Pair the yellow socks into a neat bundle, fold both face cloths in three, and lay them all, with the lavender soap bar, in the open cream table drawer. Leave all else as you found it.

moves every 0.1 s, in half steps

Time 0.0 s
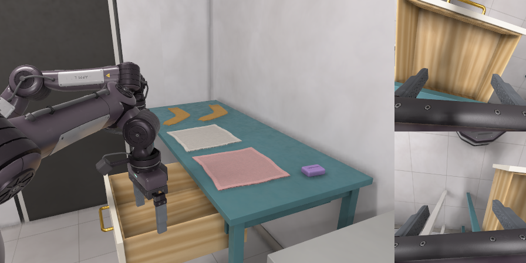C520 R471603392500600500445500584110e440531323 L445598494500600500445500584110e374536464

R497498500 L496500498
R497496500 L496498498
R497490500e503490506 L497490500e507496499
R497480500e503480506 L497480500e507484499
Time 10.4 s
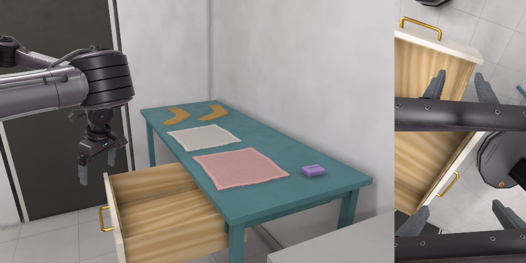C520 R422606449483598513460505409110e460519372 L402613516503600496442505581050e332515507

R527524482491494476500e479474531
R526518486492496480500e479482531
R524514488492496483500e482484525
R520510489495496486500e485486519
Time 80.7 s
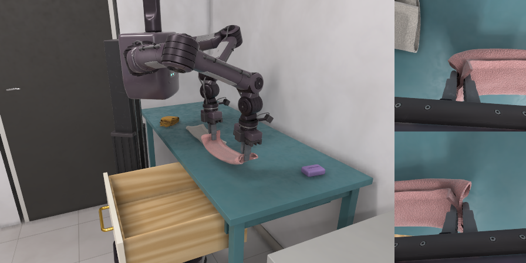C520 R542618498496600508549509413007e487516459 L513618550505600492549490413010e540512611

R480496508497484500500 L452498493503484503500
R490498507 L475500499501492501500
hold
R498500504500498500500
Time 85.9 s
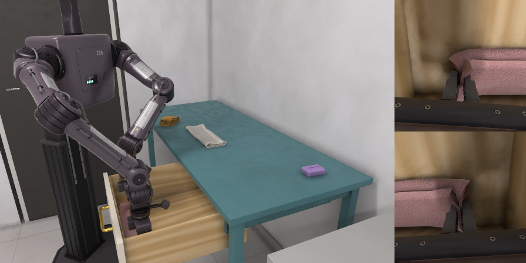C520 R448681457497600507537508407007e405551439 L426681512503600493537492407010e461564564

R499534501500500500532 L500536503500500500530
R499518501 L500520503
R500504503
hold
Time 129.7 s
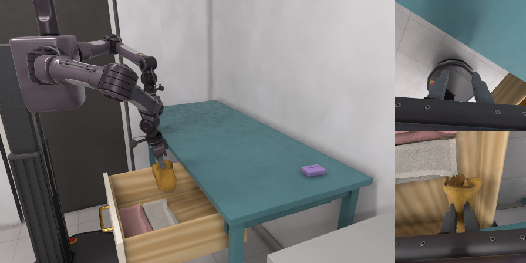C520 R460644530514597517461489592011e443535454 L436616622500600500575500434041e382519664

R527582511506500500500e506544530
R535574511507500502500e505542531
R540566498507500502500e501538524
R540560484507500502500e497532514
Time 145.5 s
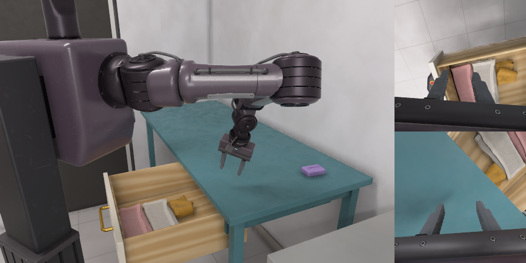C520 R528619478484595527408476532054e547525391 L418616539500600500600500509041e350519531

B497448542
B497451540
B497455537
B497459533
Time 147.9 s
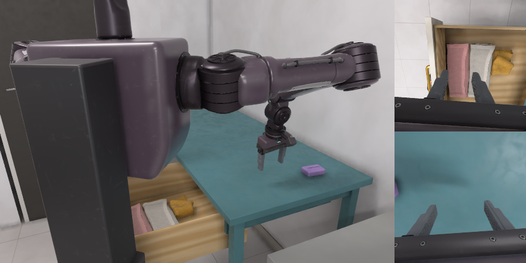C520 R567621490502598518414511451081e586522412 L425616516500600500595500532041e362519490

R572502526494438462500
R570504527490436463500e488500545
R571504529487436463500e488506539
R571506529485438464500
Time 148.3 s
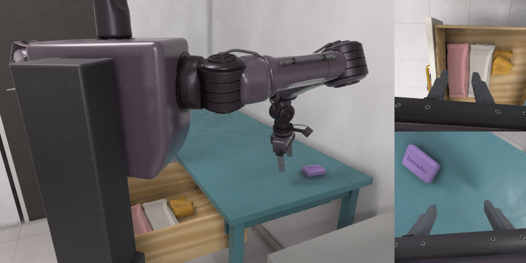C520 R584623497522596516453524415081e584522420 L425616516500600500595500532041e362519490

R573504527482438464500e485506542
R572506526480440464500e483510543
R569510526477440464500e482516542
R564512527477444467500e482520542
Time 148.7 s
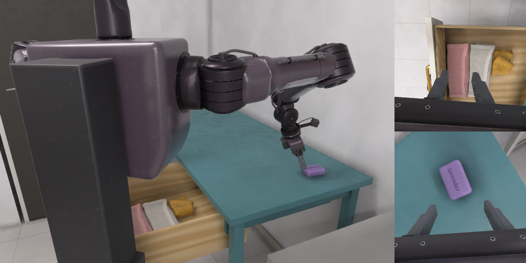C520 R600625503540591514502514401081e581523428 L425616516500600500595500532041e362519490

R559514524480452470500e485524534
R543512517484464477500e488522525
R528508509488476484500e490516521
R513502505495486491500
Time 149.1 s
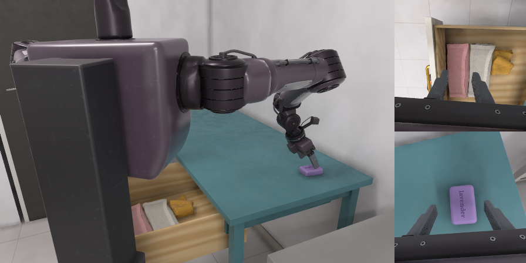C520 R608628507549586515526501403081e578527434 L425616516500600500595500532041e362519490

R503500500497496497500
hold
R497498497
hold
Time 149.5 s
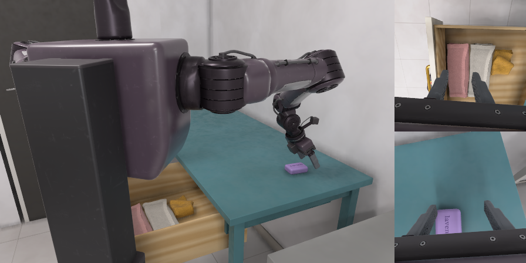C520 R609628507550585514528500404081e578527434 L425616516500600500595500532041e362519490

hold
hold
R474498502 Le508494506
R452498507
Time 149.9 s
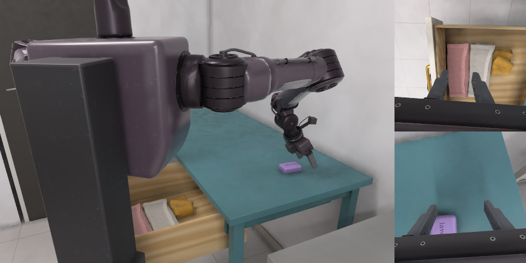C520 R605628508550585514528500404081e577527435 L426615516500600500595500532041e362519490

R438498510
R432500510500502500500
R442498509
R456498506
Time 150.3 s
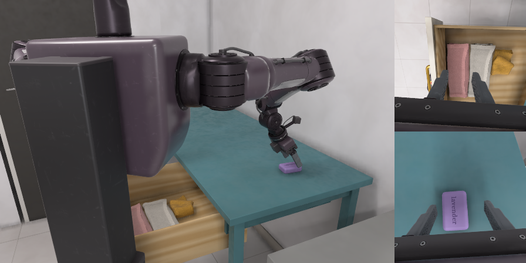C520 R592628510550585514527500404081e574527439 L425616516500600500595500532041e362518490

R479498501
R493498498
hold
hold
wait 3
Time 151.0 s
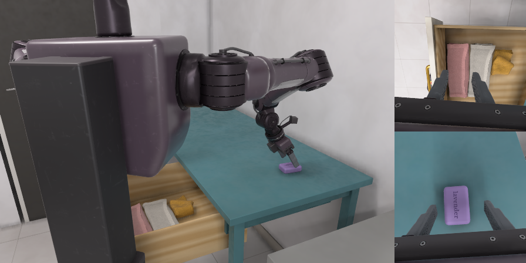C520 R591628511550585514527500404081e574528441 L425616516500600500595500532041e362518490

hold
R500498497
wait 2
R493510504
R488524508500502500500
R496530507
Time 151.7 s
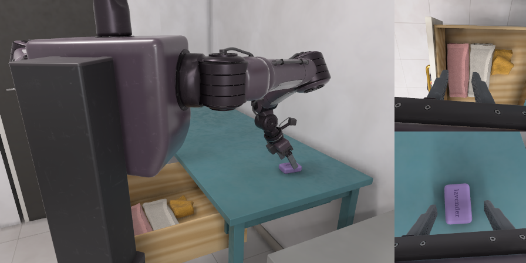C520 R589631511550585513526500404081e572529442 L425616516500600500595500532041e362518490

R508530506
R514526503
R513522502
R507512499
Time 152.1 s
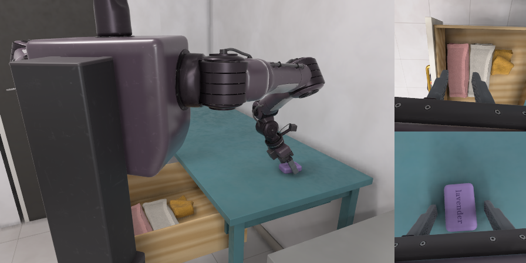C520 R592637513550585513526500403081e570533444 L425616516500600500595500532041e362518490

hold
hold
R500498497501500499460
R500498497501500499460
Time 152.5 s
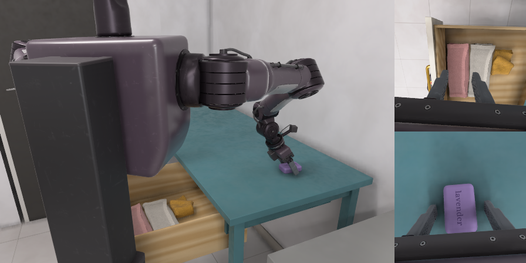C520 R592637513551585514526500404081e570533444 L425616516500600500595500532041e362518490

R500498497500500500460
hold
R499498499500500500468
hold
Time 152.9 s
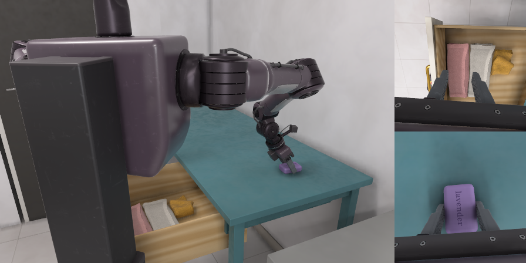C520 R592637513551585514526500404051e570533444 L425616516500600500595500532041e362518490

hold
hold
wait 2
R499468496
R492440494e510466493
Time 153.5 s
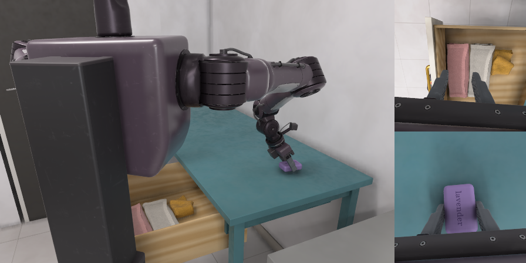C520 R592633513551585514526500404051e571532443 L425616516500600500595500532041e362518490

R465438484500496500500e513462490
R434452466500492500500e512470486
R406470454500490500500
R389488448500488500500
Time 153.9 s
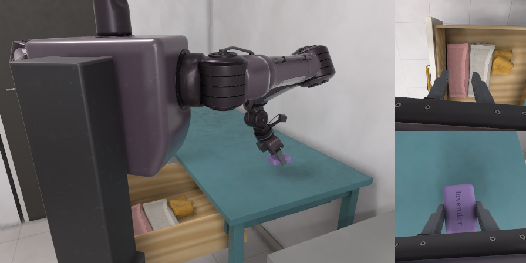C520 R575624505549585517533500406051e574525440 L425616516500600500595500532041e362518490

R384498445500488500500
R384498445500488500500
R388500446499486501500e469490543
R397500449499488501500e453474558
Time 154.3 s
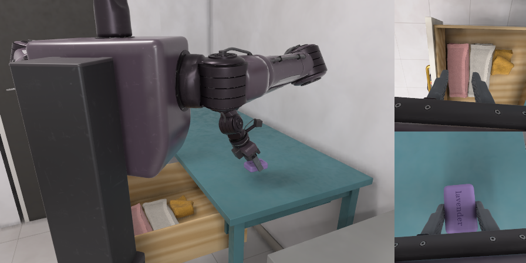C520 R551625493547585522542501409051e571525444 L425616516500600500595500532041e362519490

R422498461499492499500e449474554
R447498473499494499500e458480540
R475500485e477492522
R494500494e493500507
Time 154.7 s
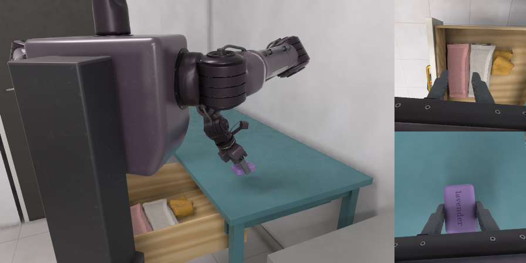C520 R540624489547585523545500411051e562520453 L425616516500600500595500532041e362518490

hold
hold
hold
hold
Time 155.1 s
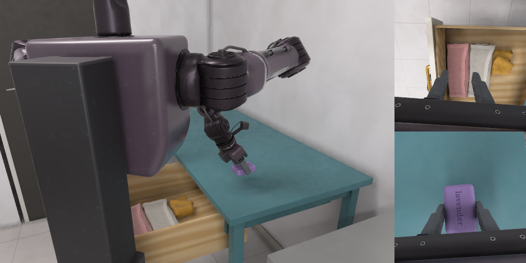C520 R541624489547585523545500411051e562520453 L425616516500600500595500532041e362518490

B499503500
B495510498
B489521496
B484531494
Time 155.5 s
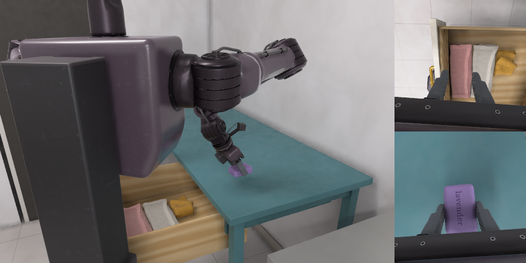C520 R536625487546586523545500410051e558520451 L421616515499600500595501531041e358518490

R489492497501500499500 B480540492
B476548491
B473553490
B472555489
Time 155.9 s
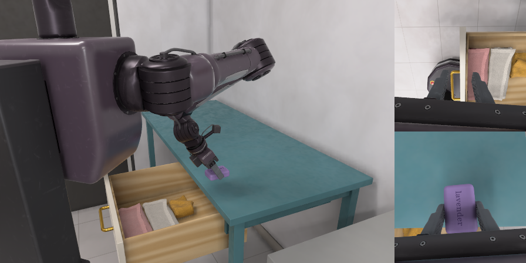C520 R513624480548585522542500409051e537520444 L398616512500600500596500528041e337518488

B473555489
B473554490
B475550490
B478545491
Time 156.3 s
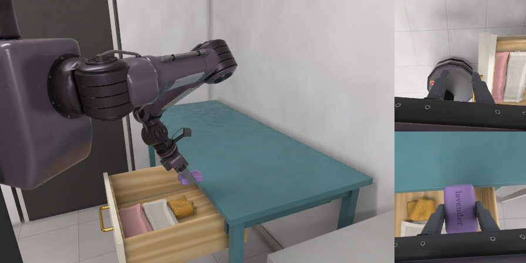C520 R489624474548585520539500408051e512520437 L376616509500600500597500525041e314518488

B482537493
B486528495
B491518497
B496507498
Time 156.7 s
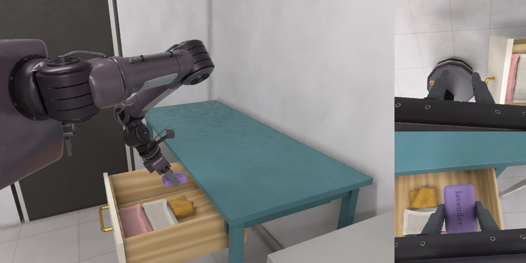C520 R478624471549585520538500407051e498520433 L365616509500600500597500524041e302518488

hold
hold
hold
hold
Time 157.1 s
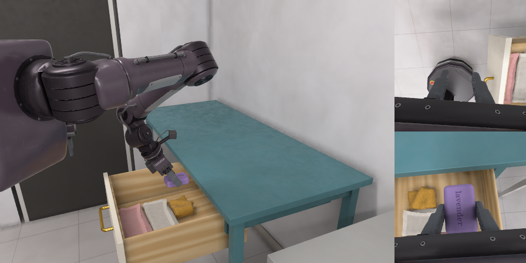C520 R480625471548585520537500407051e498520433 L367616509500600500597500524041e302518488

hold
hold
hold
hold
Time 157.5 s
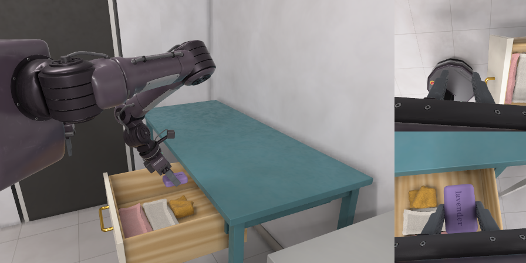C520 R479624471549585520538500407051e498520433 L366616509500600500597500524041e301518488

R504530499
R504562499
R506586500
R506598503
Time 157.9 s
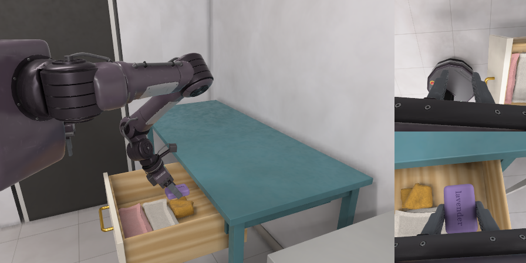C520 R480640472549585519537499407051e496528435 L366616509500600500597500524041e301518488

R508606503501498501500e497586489
R513604505e502592476
R525598506e501578475
R534588509e495562480
